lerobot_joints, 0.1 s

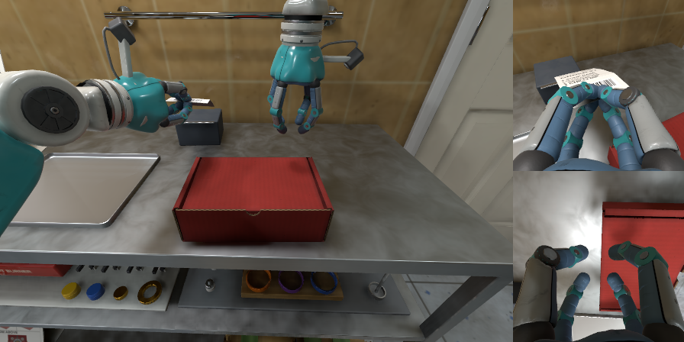R joints 79 20 -65 65 75 -90 -80, 542 -55 905, 4 1 -100, -73 68 -2, 34, tips 0 -24 123, 23 0 123, 0 24 123, -23 0 123. L joints 12 4 -11 113 14 -45 129, 556 144 939, 90 -37 -23, -11 -71 69, 0, tips 0 6 123, 7 0 123, 0 -7 123, -7 0 124. Torso joints 444. Base. Head 1 34. Camera 165 2 1055, 82 2 -57, 2 -100 0
{"right_j1.pos": 78.6, "right_j2.pos": 20.3, "right_j3.pos": -65.0, "right_j4.pos": 64.6, "right_j5.pos": 75.2, "right_j6.pos": -89.7, "right_j7.pos": -79.6, "right_grip.pos": 27, "right_thumb_x.pos": 0.0, "right_thumb_y.pos": -23.8, "right_thumb_z.pos": 123.3, "right_index_x.pos": 23.5, "right_index_y.pos": 0.0, "right_index_z.pos": 123.4, "right_middle_x.pos": 0.0, "right_middle_y.pos": 23.5, "right_middle_z.pos": 123.2, "right_ring_x.pos": -23.3, "right_ring_y.pos": 0.0, "right_ring_z.pos": 123.0, "left_j1.pos": 12.1, "left_j2.pos": 3.9, "left_j3.pos": -10.7, "left_j4.pos": 112.8, "left_j5.pos": 13.7, "left_j6.pos": -45.2, "left_j7.pos": 129.5, "left_grip.pos": 0, "left_thumb_x.pos": 0.0, "left_thumb_y.pos": 6.0, "left_thumb_z.pos": 123.1, "left_index_x.pos": 6.8, "left_index_y.pos": 0.0, "left_index_z.pos": 122.8, "left_middle_x.pos": 0.0, "left_middle_y.pos": -6.9, "left_middle_z.pos": 123.0, "left_ring_x.pos": -6.8, "left_ring_y.pos": 0.0, "left_ring_z.pos": 123.6, "t1.pos": 444.3, "forward.pos": 0.0, "left.pos": 0.0, "turn_left.pos": 0.0, "pan.pos": 1.1, "tilt.pos": 34.4}

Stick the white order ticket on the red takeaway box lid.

{"right_j1.pos": 78.6, "right_j2.pos": 20.3, "right_j3.pos": -65.0, "right_j4.pos": 64.7, "right_j5.pos": 75.1, "right_j6.pos": -89.6, "right_j7.pos": -79.6, "right_grip.pos": 27, "right_thumb_x.pos": 0.0, "right_thumb_y.pos": -23.9, "right_thumb_z.pos": 123.3, "right_index_x.pos": 24.1, "right_index_y.pos": 0.0, "right_index_z.pos": 123.4, "right_middle_x.pos": 0.0, "right_middle_y.pos": 23.6, "right_middle_z.pos": 123.1, "right_ring_x.pos": -23.4, "right_ring_y.pos": 0.0, "right_ring_z.pos": 123.0, "left_j1.pos": 5.1, "left_j2.pos": 0.7, "left_j3.pos": -15.4, "left_j4.pos": 122.0, "left_j5.pos": 7.4, "left_j6.pos": -48.4, "left_j7.pos": 130.8, "left_grip.pos": 0, "left_thumb_x.pos": 0.0, "left_thumb_y.pos": -5.7, "left_thumb_z.pos": 116.1, "left_index_x.pos": -9.0, "left_index_y.pos": 0.0, "left_index_z.pos": 113.0, "left_middle_x.pos": 0.0, "left_middle_y.pos": 7.9, "left_middle_z.pos": 114.1, "left_ring_x.pos": 10.2, "left_ring_y.pos": -2.0, "left_ring_z.pos": 113.7, "t1.pos": 445.1, "forward.pos": 0.0, "left.pos": 0.0, "turn_left.pos": 0.0, "pan.pos": 1.2, "tilt.pos": 34.4}
